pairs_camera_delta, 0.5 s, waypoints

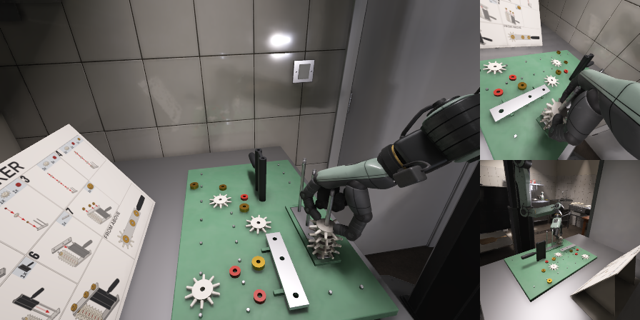R 171 132 448, -13 93 35, -58 -36 73, 16, tips 23 31 129, 23 80 131, 8 54 76, -13 52 67. Base. Camera 422, -4 -89 -46

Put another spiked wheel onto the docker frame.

position x=+0 y=-3 z=-2 rotation rx=+0.0 ry=-0.1 rz=+0.2 grip=+2 thumb thumb_x=+0 thumb_y=-1 thumb_z=+0 index index_x=+0 index_y=+1 index_z=+0 middle middle_x=+0 middle_y=+0 middle_z=+1 ring ring_x=+0 ring_y=-2 ring_z=+0 | base forward=+0 left=+0 turn_left=+0.0
